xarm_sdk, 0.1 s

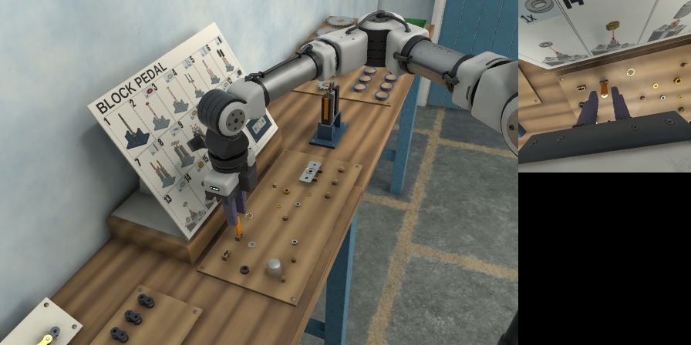R 705 107 69, 0 0 -100, 1 -100 0, 25. Camera 354 624 643, 39 -69 -61, -89 -45 -7
arm.set_servo_cartesian([704.9, 107.0, 68.6, 179.9, -0.1, 0.7])
arm.set_gripper_position(192)

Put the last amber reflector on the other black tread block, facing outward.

arm.set_servo_cartesian([704.8, 106.9, 63.9, 179.9, -0.1, 0.7])
